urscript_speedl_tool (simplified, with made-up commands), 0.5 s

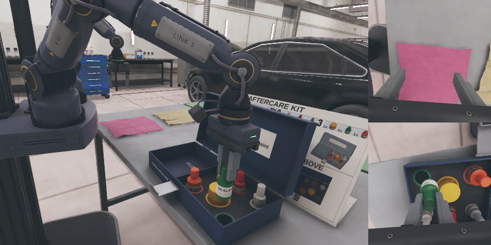R 106 255 426, 0 100 0, -51 0 86, 20. L -343 201 1184, 0 100 0, 82 0 58, 80. Base. Camera 403, 1 32 95, 100 -4 0

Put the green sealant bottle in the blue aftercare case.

right: speedl(in_tool([0.011, -0.036, 0.072, 0.00, 0.00, 0.00]), a=5)
right: rq_move(255)
left: speedl(in_tool([0.000, 0.000, 0.000, 0.00, 0.00, 0.00]), a=5)
left: rq_move(71)
set_base([0.000, 0.000, 0.000])
